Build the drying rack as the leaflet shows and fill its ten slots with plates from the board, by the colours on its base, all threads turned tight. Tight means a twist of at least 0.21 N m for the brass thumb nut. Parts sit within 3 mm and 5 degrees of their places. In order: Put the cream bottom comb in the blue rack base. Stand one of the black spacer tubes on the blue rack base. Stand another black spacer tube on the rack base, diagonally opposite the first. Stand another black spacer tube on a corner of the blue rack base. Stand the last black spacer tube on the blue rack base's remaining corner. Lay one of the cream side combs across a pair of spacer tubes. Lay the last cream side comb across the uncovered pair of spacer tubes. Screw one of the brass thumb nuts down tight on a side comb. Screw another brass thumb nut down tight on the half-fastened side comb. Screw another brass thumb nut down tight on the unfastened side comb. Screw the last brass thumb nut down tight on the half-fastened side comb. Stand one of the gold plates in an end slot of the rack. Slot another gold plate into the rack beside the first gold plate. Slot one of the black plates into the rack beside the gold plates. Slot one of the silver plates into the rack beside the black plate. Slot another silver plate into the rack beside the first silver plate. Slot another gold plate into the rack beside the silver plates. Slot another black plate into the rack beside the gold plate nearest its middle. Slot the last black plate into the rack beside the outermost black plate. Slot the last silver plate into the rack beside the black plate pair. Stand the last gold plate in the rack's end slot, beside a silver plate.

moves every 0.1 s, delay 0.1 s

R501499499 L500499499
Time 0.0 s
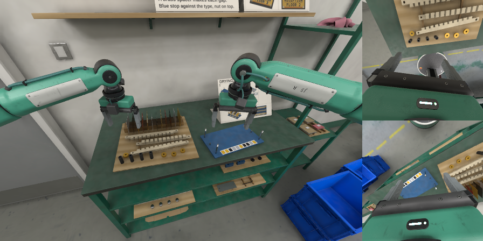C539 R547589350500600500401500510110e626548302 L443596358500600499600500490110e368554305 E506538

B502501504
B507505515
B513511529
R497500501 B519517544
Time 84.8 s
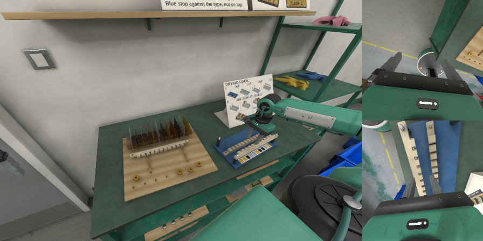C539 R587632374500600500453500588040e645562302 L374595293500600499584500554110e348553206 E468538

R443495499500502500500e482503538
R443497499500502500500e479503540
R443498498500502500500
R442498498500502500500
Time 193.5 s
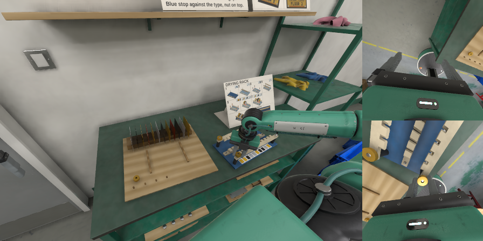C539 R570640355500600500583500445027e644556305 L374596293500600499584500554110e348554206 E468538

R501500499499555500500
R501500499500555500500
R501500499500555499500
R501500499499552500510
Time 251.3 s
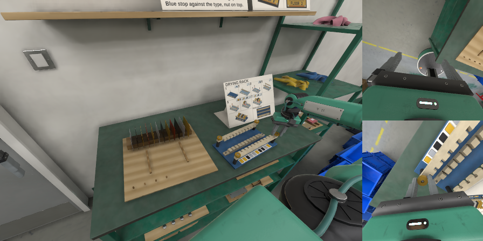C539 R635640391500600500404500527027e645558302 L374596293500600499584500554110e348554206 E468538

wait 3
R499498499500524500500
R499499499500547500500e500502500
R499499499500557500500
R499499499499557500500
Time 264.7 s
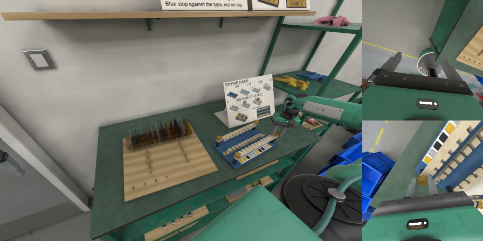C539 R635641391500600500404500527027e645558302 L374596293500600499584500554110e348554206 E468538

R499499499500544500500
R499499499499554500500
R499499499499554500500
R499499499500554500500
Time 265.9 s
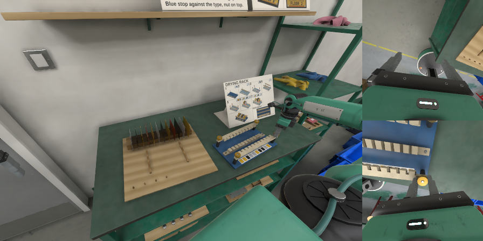C539 R635641391500600500581500558027e645558302 L374596293500600499584500554110e348554206 E468538

R499499499500554500500e500502500
R499499499499555500500
R499499499499555500500
R499499499500555500500
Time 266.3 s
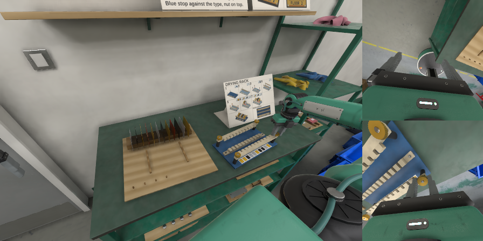C539 R635640391500600500599500484027e645558302 L374596293500600499584500554110e348554206 E468538

R499499499500554500500
R499499499500554500500
R499499499500554501500e500502501
R499499499500554501500
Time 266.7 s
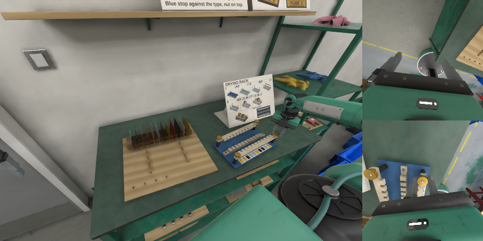C539 R635641391500600500567500426027e645557302 L374596293500600499584500554110e348554206 E468538

R499499499500551500500
R499499499500533500500
hold
hold
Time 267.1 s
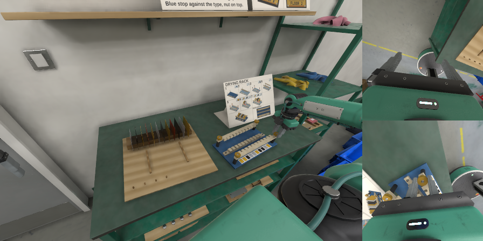C539 R635641391500600500515500401027e645557302 L374596293500600499584500554110e348554206 E468538

hold
R499499499500521500500
R499499499500539501500e500503501
R499499499500531501500
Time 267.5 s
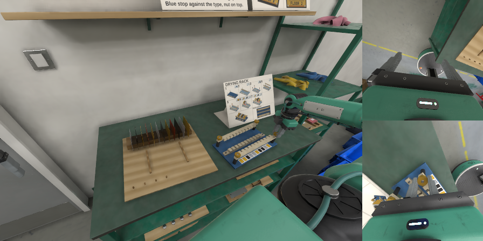C539 R635641391500600500487500401027e645557302 L374596293500600499584500554110e348554206 E468538

R500499499500512500500
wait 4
R501499499
hold
hold
R501499499500514500500
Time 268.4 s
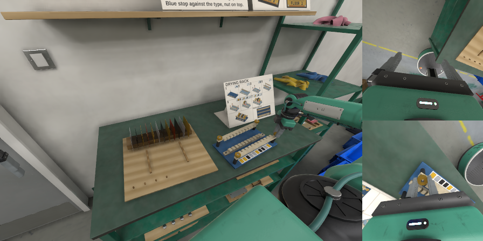C539 R635641391500600500477500403025e645557302 L374596293500600499584500554110e348554206 E468538

R501499499499525500500
R501499498499520500500
R501499498500509500500
hold
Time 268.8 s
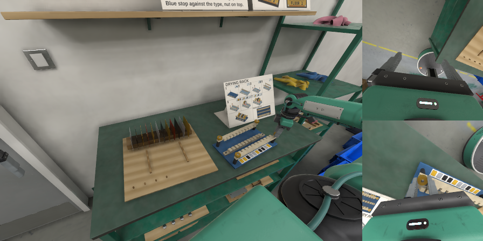C539 R635641391499600500455500411025e645557302 L374596293500600499584500554110e348554206 E468538

hold
R501499498500514500500
R501499498500525500500
R501499498500521500500
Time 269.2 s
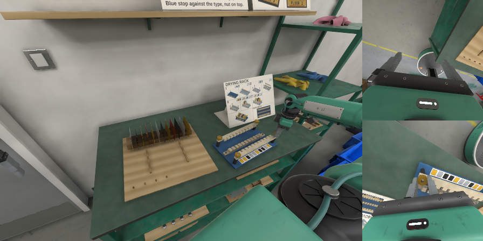C539 R635641391499600500440500420025e645556302 L374596293500600499584500554110e348554206 E468538

hold
hold
hold
R501499498499502500511
hold
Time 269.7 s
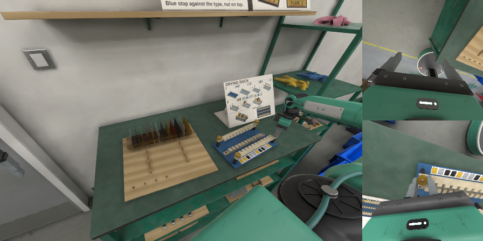C539 R635641391499600500435500424025e645556302 L374596293500600499584500554110e348554206 E468538

hold
hold
hold
hold
hold
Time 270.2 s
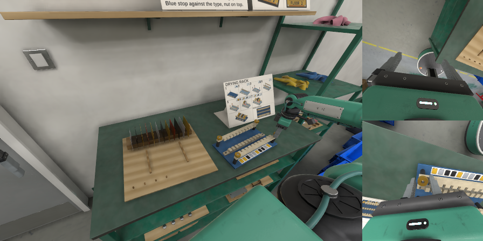C539 R636641391499600500434499425036e645556302 L374596293500600499584500554110e348554206 E468538

hold
R499498499
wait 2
R499499499
hold
R499497499
R499486499
R497475499501498499500
R487473501501492499500
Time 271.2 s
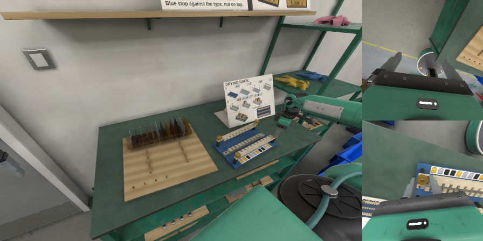C539 R635639391499600499434499425036e645556302 L374596293500600499584500554110e348554205 E468538

R475479503500485500482e499505503
R468486505500482500500
R468490505500481500500
R468492504500481500500
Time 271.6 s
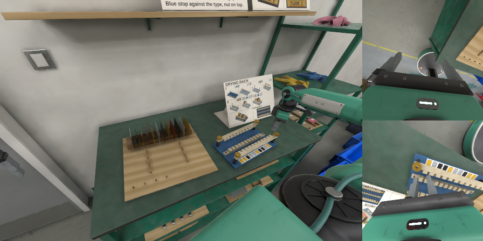C539 R625630393500600500451500413018e644557303 L374596293500600499584500554110e348554206 E468538

R468493504500481500500
R468494505500481500500
R468495505500481500500
R468496505500481500500
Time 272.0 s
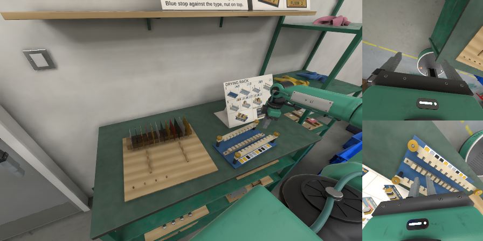C539 R613628395500600500473500404018e643558307 L374596293500600499584500554110e348554206 E468538

R468496504500481500500
R468496504500481500500
R467496504501481500500
R468496505501481500500
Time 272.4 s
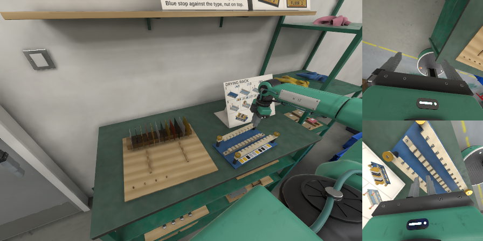C539 R600627397500600499501499400018e640560313 L374596293500600499584500554110e348554206 E468538

R468496504500481500500
R468496505500481500500
R468496505500481500500
R468496504500481500500
